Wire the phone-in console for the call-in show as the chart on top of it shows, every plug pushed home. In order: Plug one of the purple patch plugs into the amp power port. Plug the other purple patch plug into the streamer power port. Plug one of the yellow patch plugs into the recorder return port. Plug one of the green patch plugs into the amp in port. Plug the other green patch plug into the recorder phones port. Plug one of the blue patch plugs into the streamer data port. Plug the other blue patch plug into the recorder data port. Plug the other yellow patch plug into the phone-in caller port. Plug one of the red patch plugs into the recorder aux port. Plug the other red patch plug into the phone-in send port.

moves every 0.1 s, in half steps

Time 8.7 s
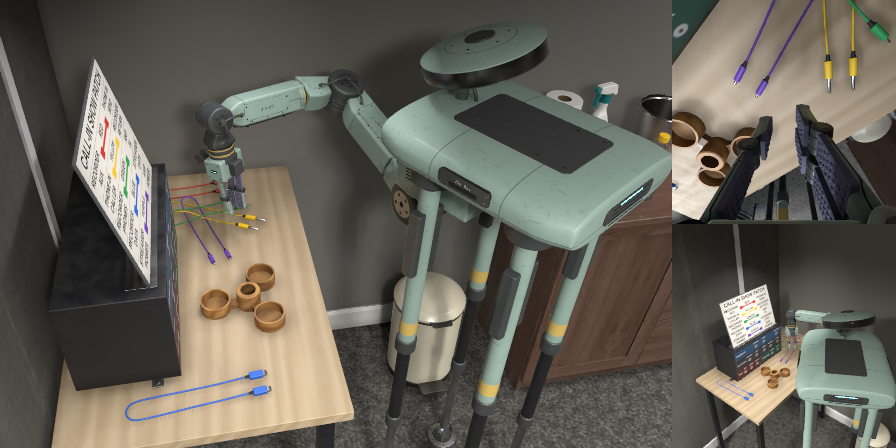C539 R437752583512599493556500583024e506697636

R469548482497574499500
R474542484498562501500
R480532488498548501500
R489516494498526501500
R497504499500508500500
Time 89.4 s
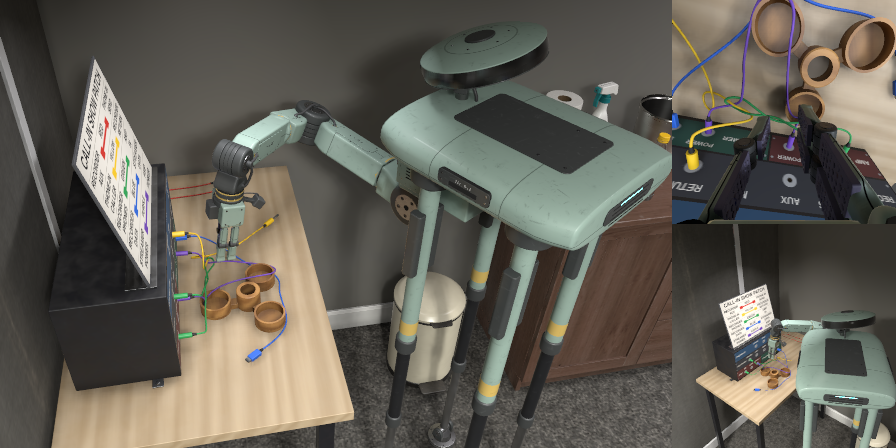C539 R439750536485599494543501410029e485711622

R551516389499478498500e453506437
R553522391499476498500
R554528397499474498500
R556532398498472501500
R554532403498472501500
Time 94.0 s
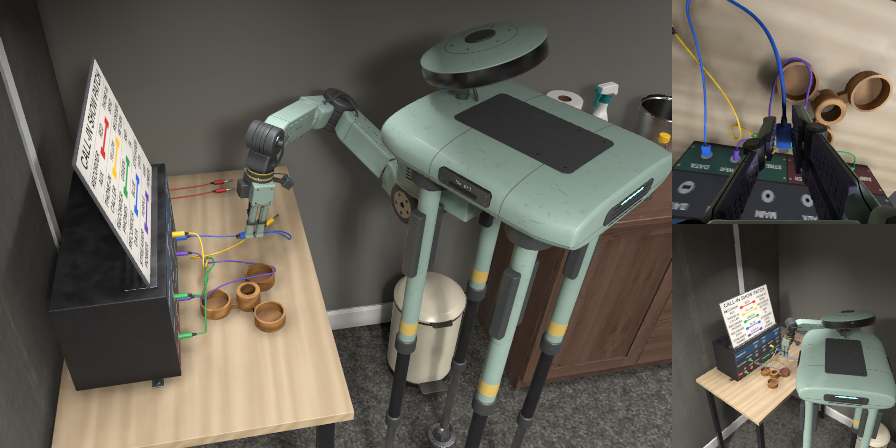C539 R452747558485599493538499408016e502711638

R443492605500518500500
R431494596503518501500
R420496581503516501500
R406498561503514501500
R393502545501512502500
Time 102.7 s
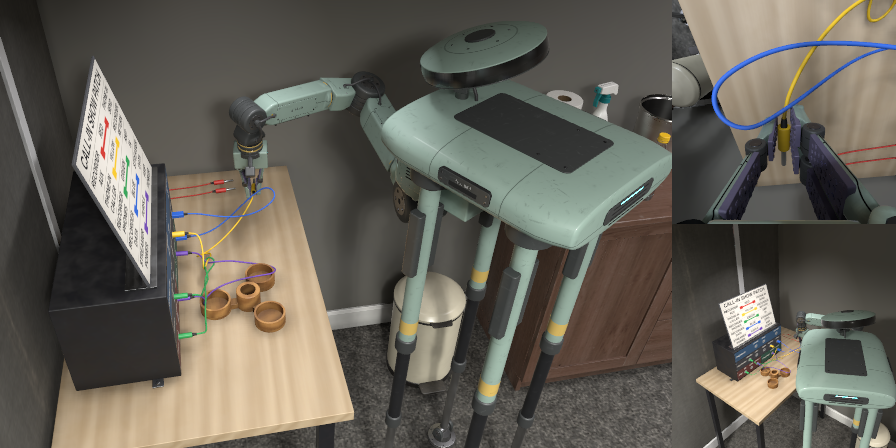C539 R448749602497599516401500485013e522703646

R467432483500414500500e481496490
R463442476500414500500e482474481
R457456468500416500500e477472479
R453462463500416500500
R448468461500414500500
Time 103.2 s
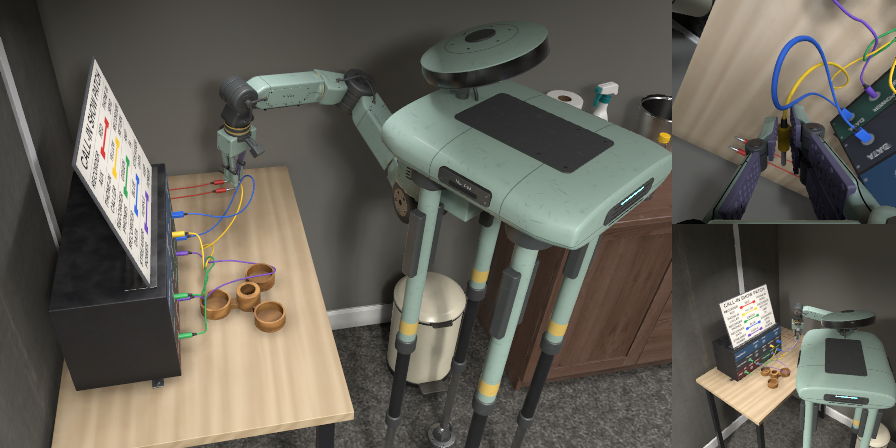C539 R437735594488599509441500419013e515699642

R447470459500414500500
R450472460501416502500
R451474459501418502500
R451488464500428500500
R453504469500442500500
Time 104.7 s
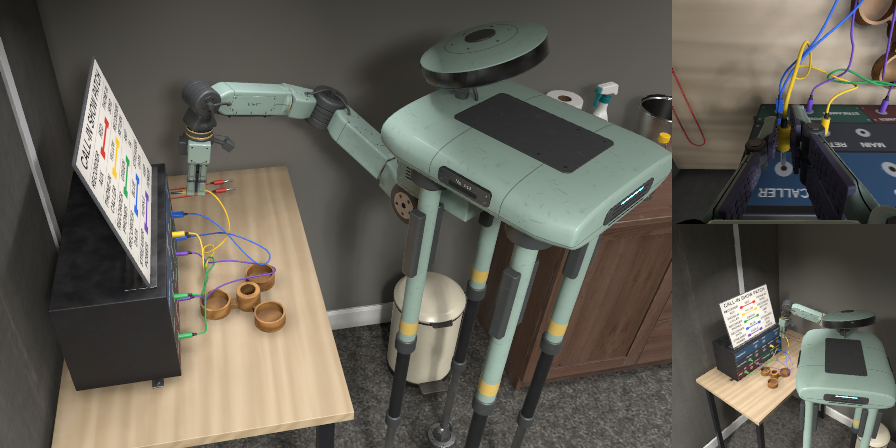C539 R415736581485599497521500402013e496706631

R486500497
R488500498
R488498498
R485500495
R481500497
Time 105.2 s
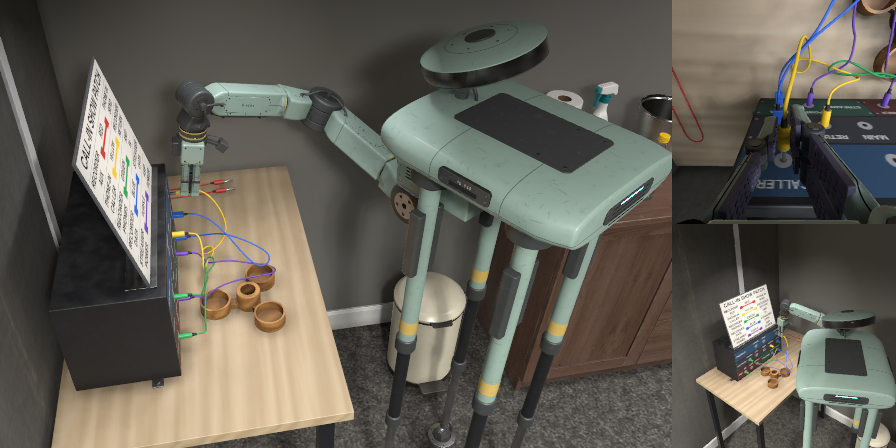C539 R412736580485599497521500402013e493705628

R481500497
R479500496
R477500496
R474500495
R470502495
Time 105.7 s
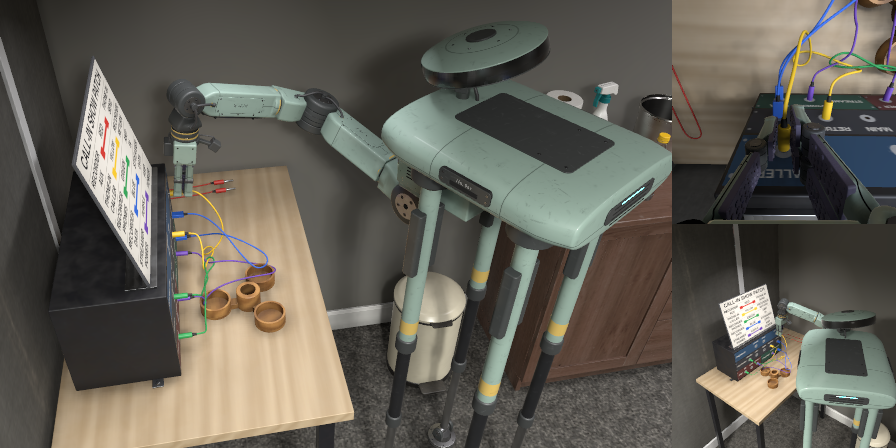C539 R408735579486599497521500402013e490705625

R474502495
R481502497
hold
R488502498
R496502500
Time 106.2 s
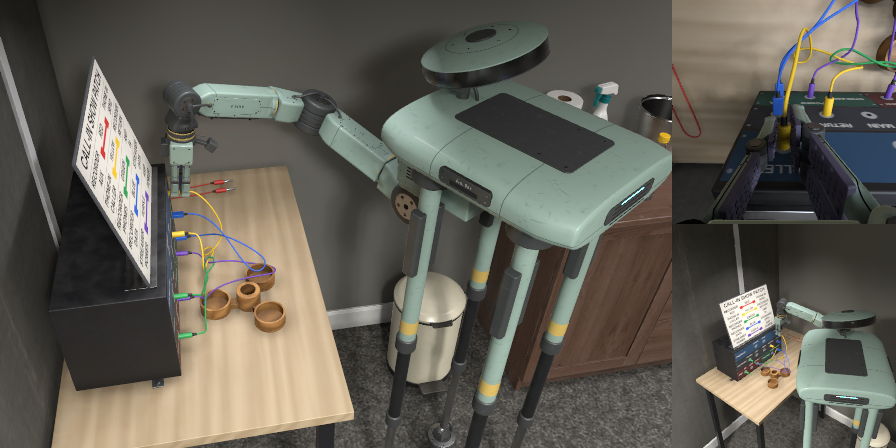C539 R407735579486599497522501402013e489705623

R500502500
R502500499
R502500499
hold
hold
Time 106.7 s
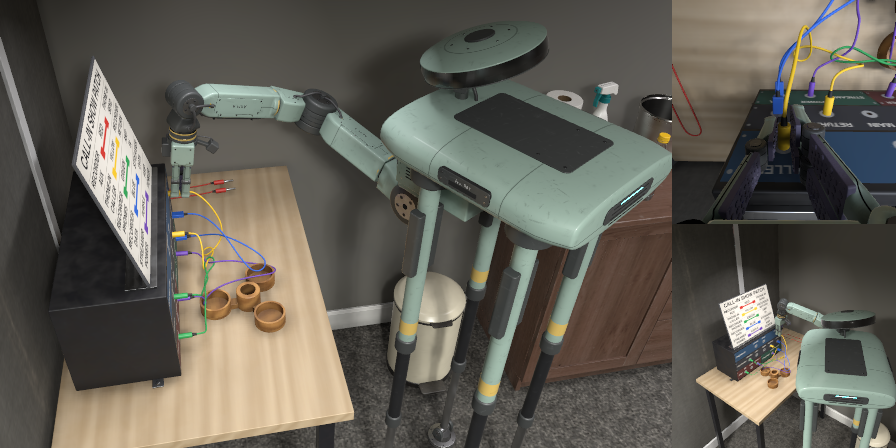C539 R407736579485599497521501402013e490705624

R502500499500500500513
hold
hold
hold
hold
hold
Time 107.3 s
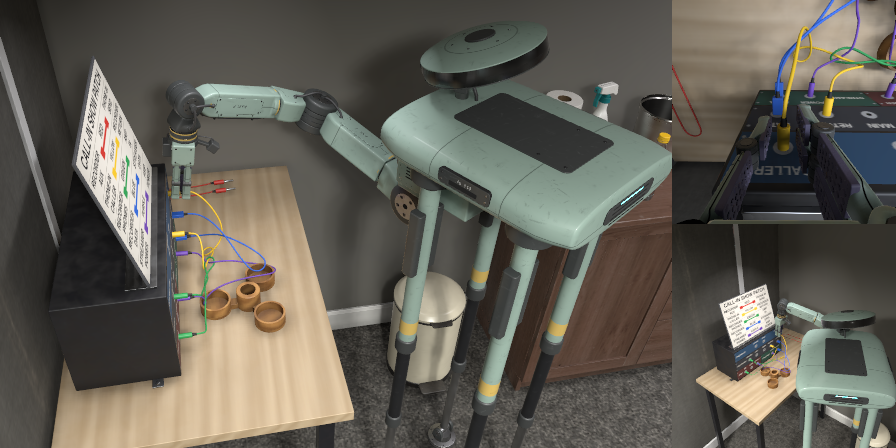C539 R407736579485599497521501402026e490705625

R506490504
R517472506500502500500
R526462516500516500500
R525464531500536500500
R516476545499556498500
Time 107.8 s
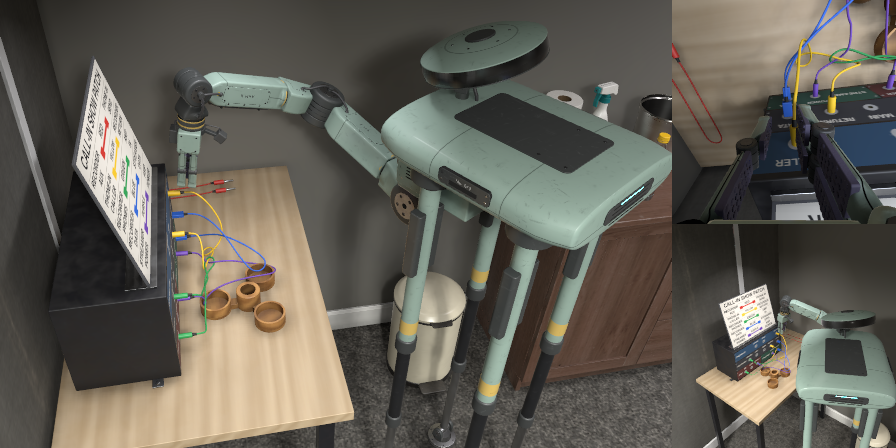C539 R412728584484599500503501400026e494701627

R506488553499570498500
R502494559500580500500
R500498560500582500500
R501496562500584500500
R500498560500582500500
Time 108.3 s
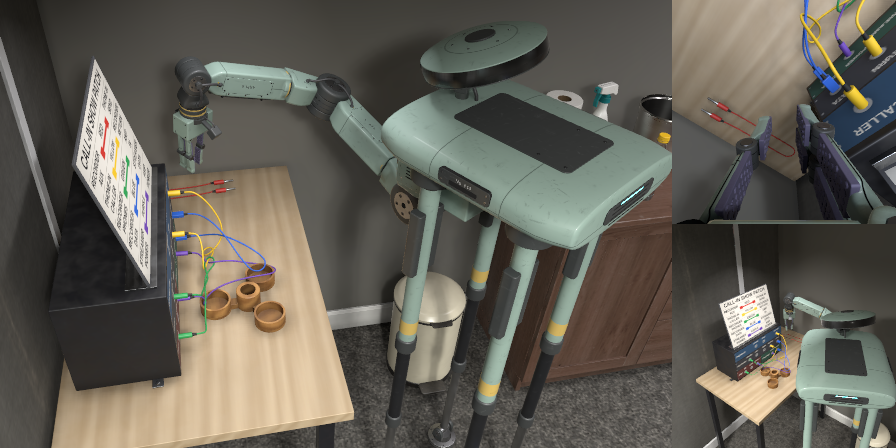C539 R412727600488599510435500424026e497696628

R501500562501582502500
R500504560503582501500e501498497
R502514559502582499500
R501526558500582500500
R500540560500582500500
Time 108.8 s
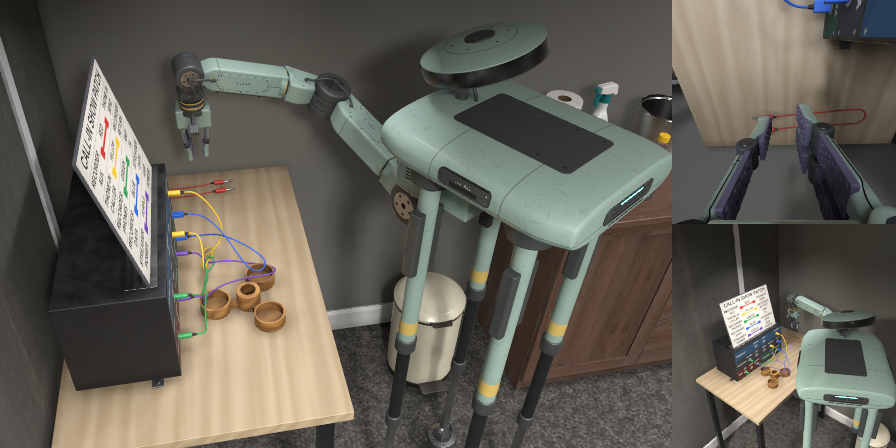C539 R413731616498599515401500489026e498696628

R500552560500584500500
R500562560500582500500
R501562558503580501500
R502564559503582501500
R501562558501582502500
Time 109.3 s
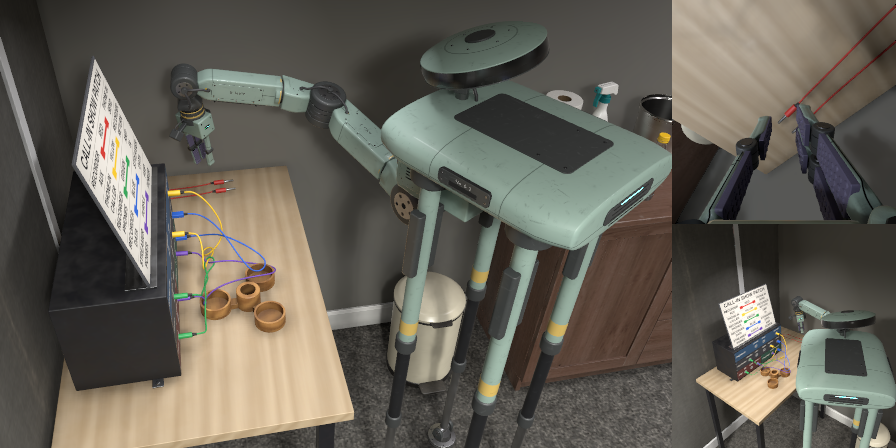C539 R413747632510599513421500562026e496703630

R501564558500580500500
R500560554500576500500
R500552548500566500500
R500540539503554501500
R501526523503534501500
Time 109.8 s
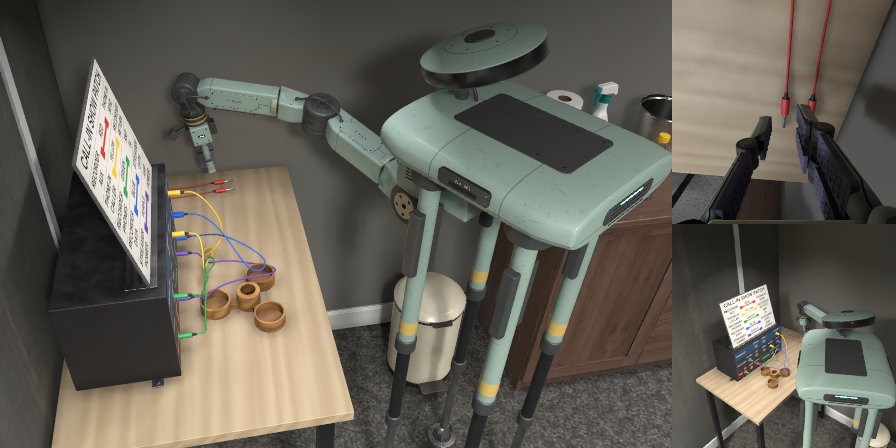C539 R413761644515599505470500596026e493711630

hold
R499502503500502500500
hold
hold
hold
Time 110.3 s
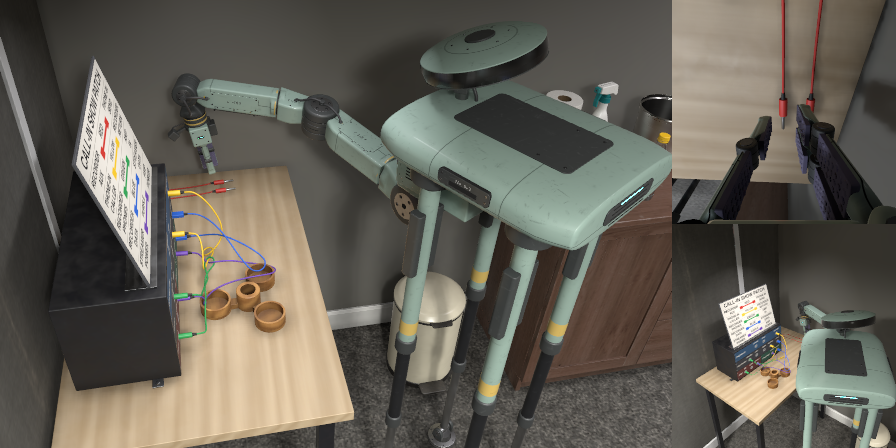C539 R413762645515599504473500596026e492712630

R504526499
R506554500
R505578502
R503582501
R502566499
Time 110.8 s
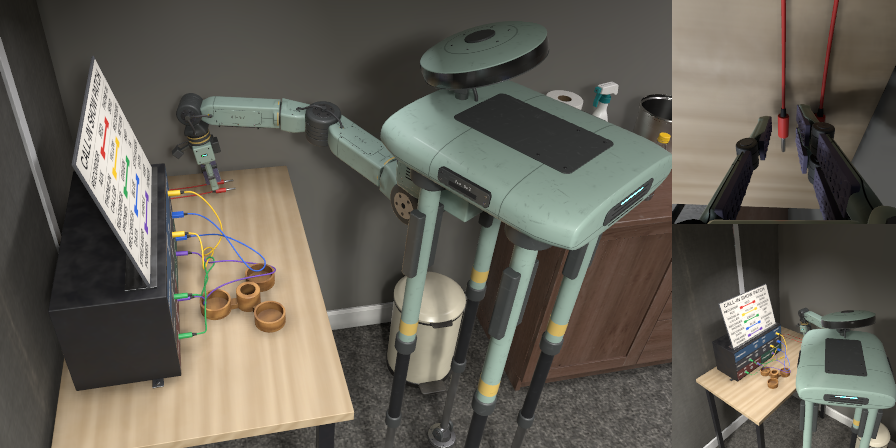C539 R414778645516599504473500596026e494719633

R502546499
R500522500
R500506500
hold
R500504500500500500474
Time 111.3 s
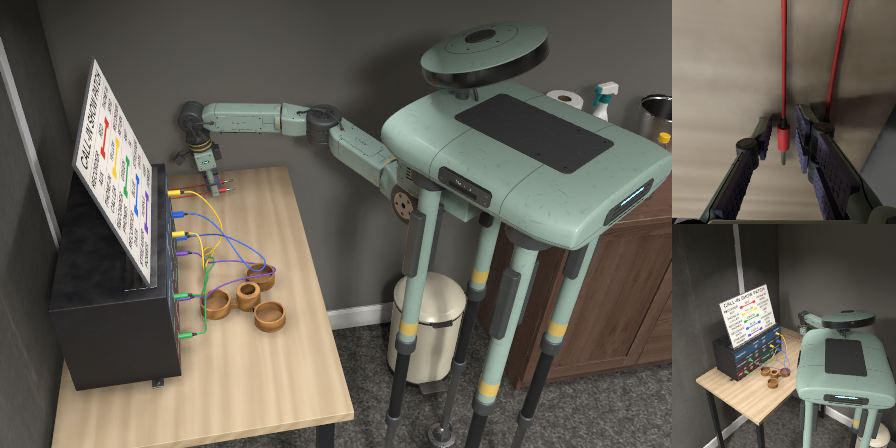C539 R414782645515599505473500596026e495721634

hold
hold
hold
hold
hold
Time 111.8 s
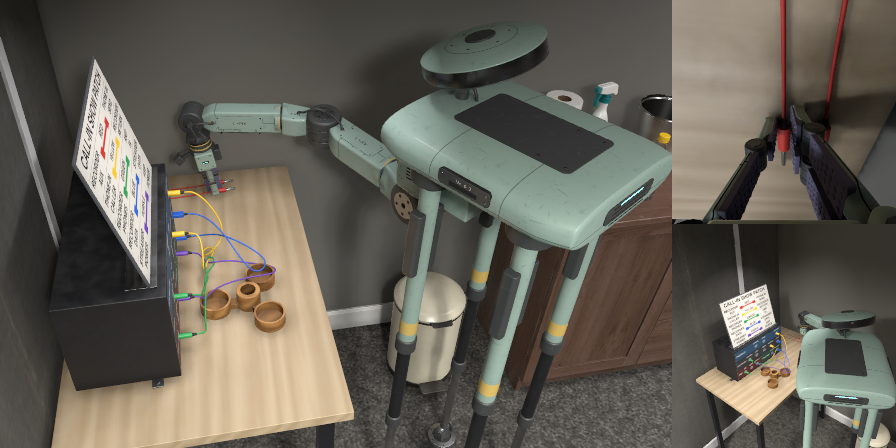C539 R414782645515599505473499596013e495721634

hold
hold
hold
hold
R497478497
R495452493498496501500
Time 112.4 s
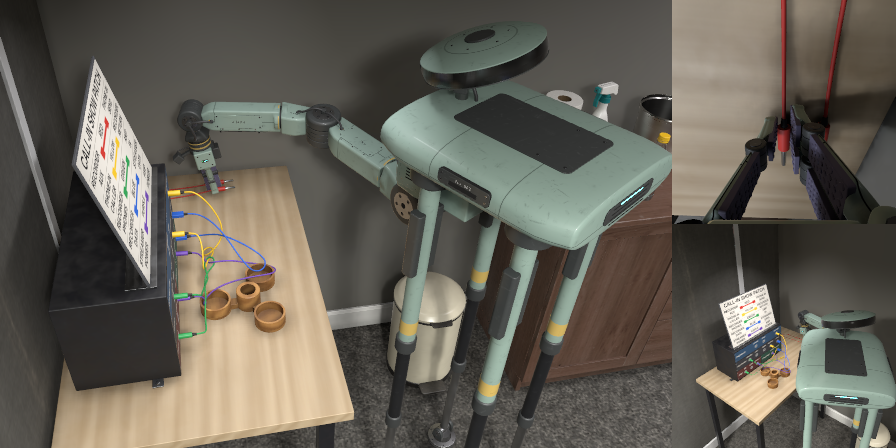C539 R414779645515599505473500596013e495721634

R506430483500478500500
R520426470500456500500
R534428461500436500500
R544438453499426498500
R548444448499420498500
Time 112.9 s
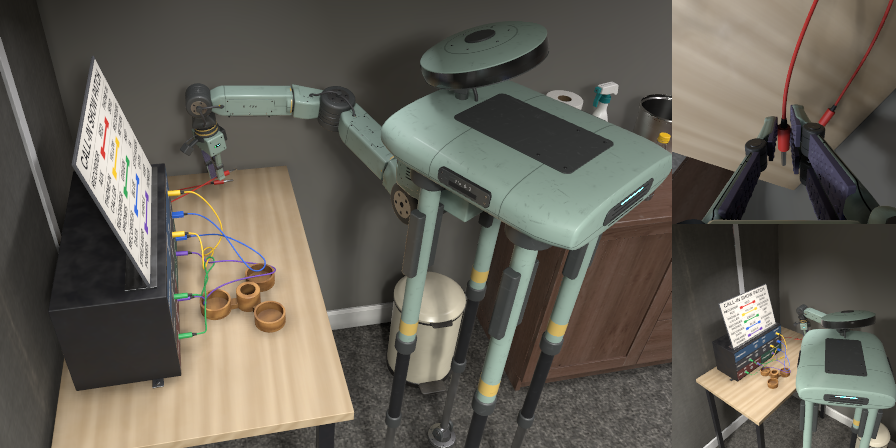C539 R421761635510599512429499570013e503710638

R548446448499418496500
R548446448499418496500e545478521
R548446448499418498500
R550446448499418498500
R548446447499420496500
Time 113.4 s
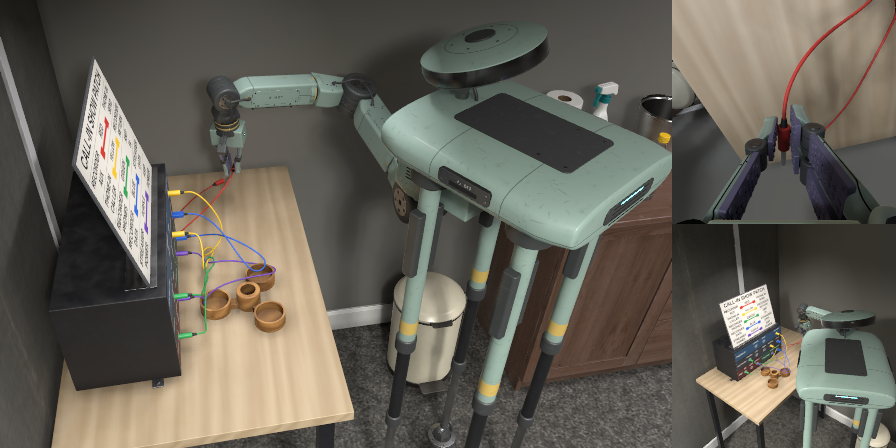C539 R435746621500599517400499502013e516703644

R545452439499418496500
R543458429497418499500
R538470412497420499500
R533482394499422498500
R526492382499424498500
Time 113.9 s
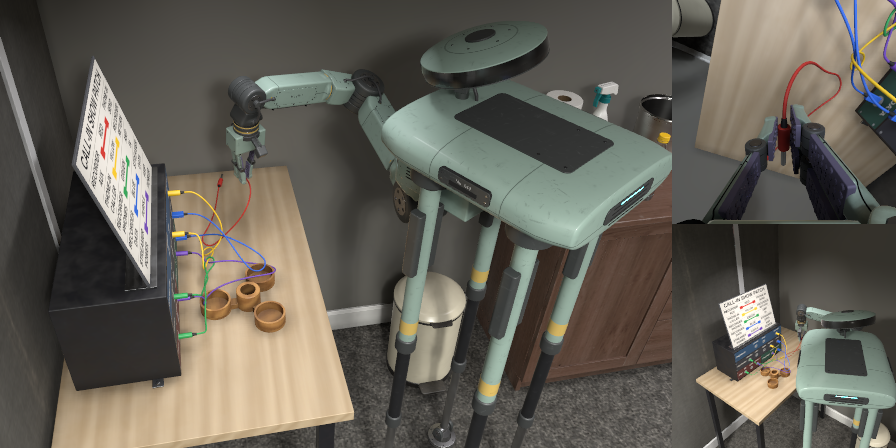C539 R445738598489599513424500435013e520701645

R523498379499428498500
R520500378497428499500
R519502376497428499500
R513504376497432499500
R504506376499436498500
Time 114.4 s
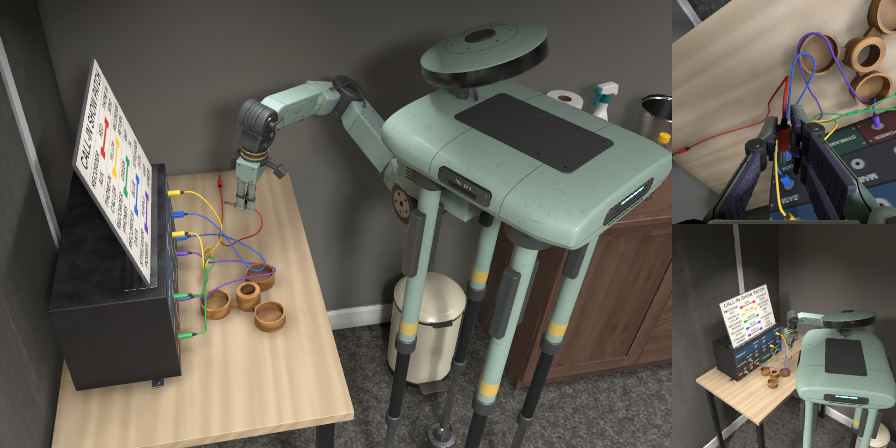C539 R450738566485599504479501402013e507702638

R486512383499448498500e419512442
R467520386498456501500
R451526388498464501500
R443530396498470501500
R440536410498478501500
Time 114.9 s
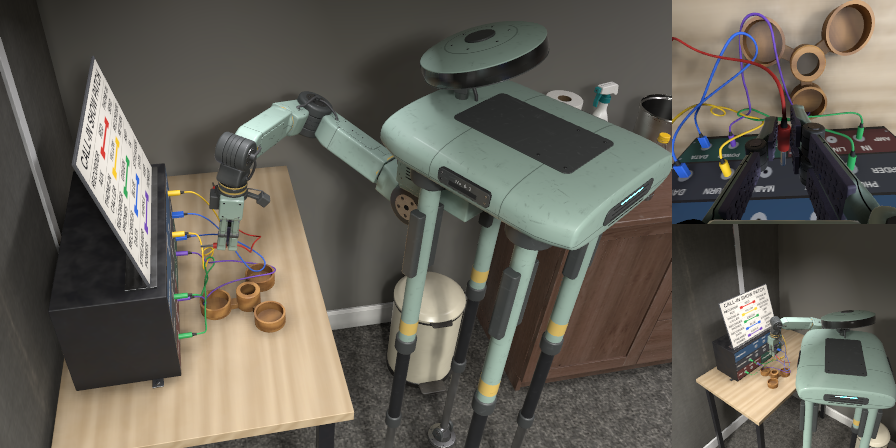C539 R439745537486599498515501401013e486704620

R440546425499482503500
R449550454499490503500
R465546482
R481530495
hold
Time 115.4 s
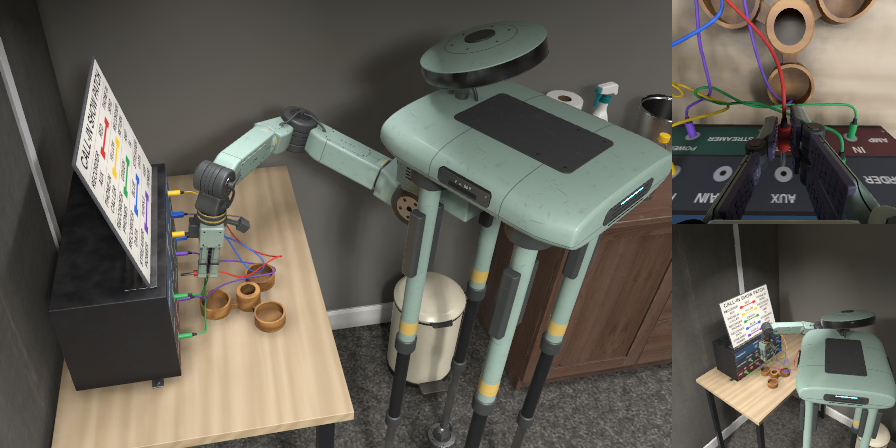C539 R430755528485599497521500402013e478710610

hold
hold
hold
R487500499500496500500
R478498498
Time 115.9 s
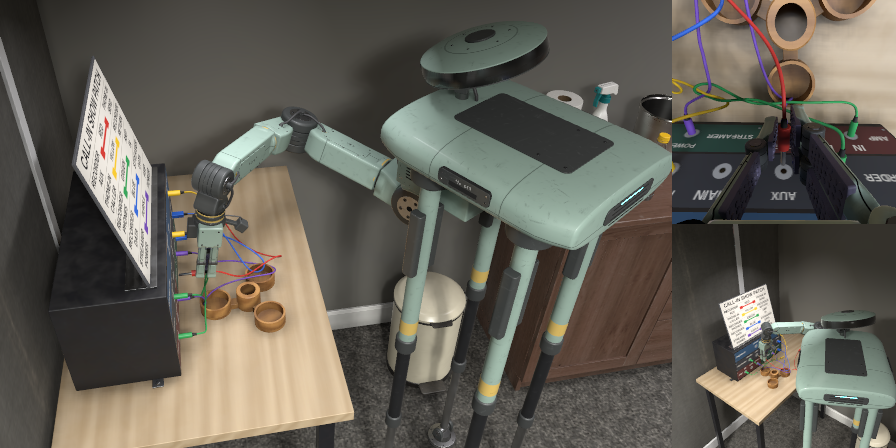C539 R428755528485599497523500403013e478710609

R478500498500496500500
R486500497
R488500496
R488500496
R486500497
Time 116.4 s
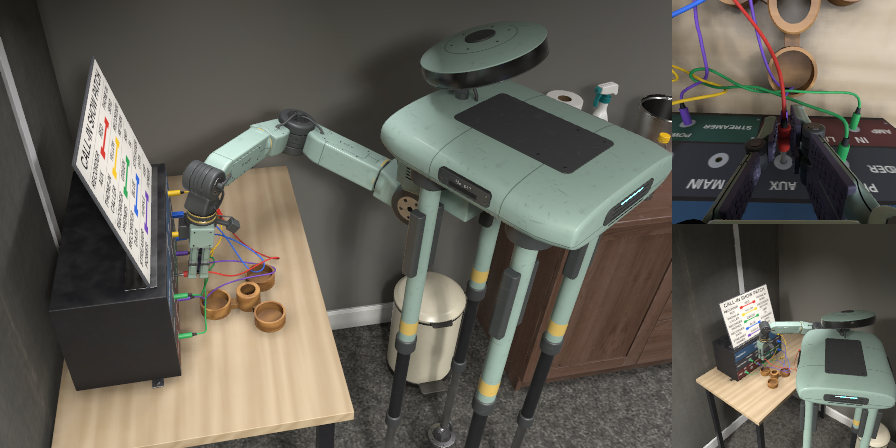C539 R424755527485599497524500403013e476710607

R484500498
R481500497
R477500496
R476500494
R474500495
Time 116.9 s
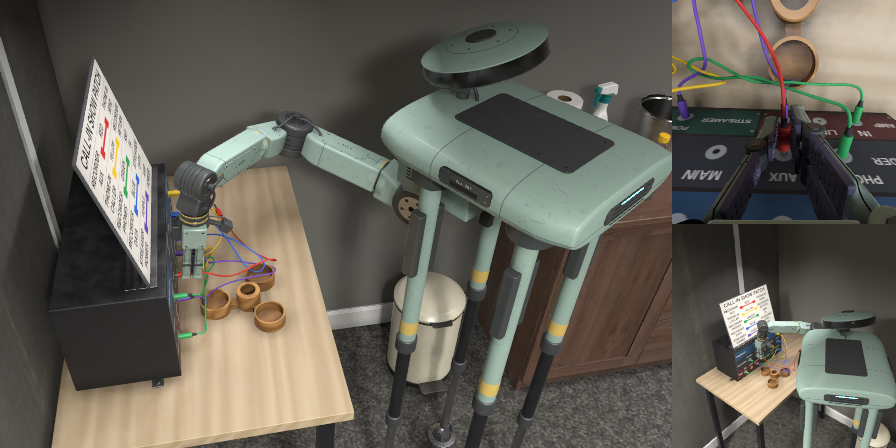C539 R420754526486599497523501403013e475710604

R470500495
R473500496
R480500497
hold
R487500499
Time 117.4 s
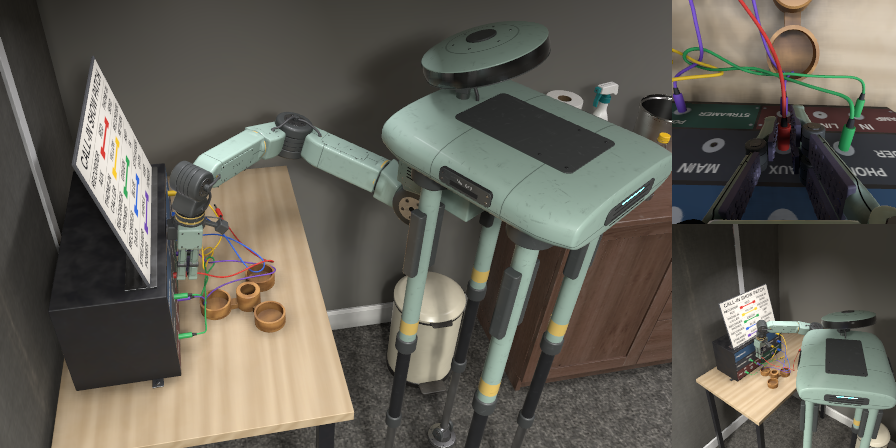C539 R418755525485599497524500403013e474710603

R492500501
R496500501
R498500501
R498500501
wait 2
R498500501500500500513
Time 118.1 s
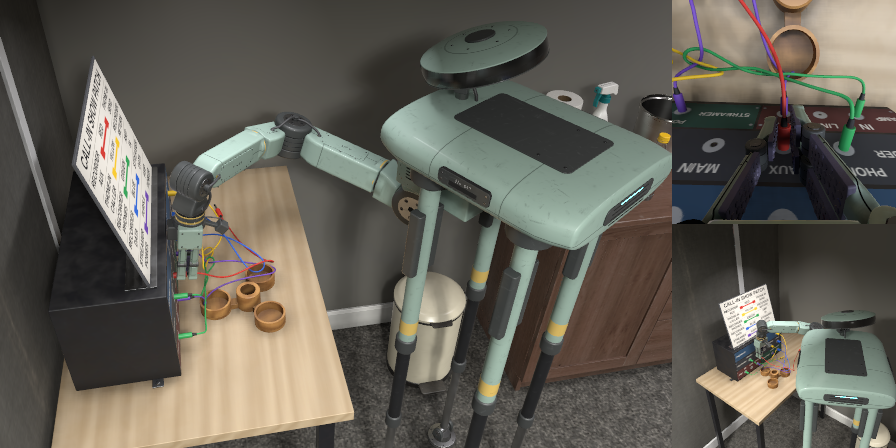C539 R418755525485599497524500403013e474710603

hold
hold
hold
hold
hold
R508490503500502500500
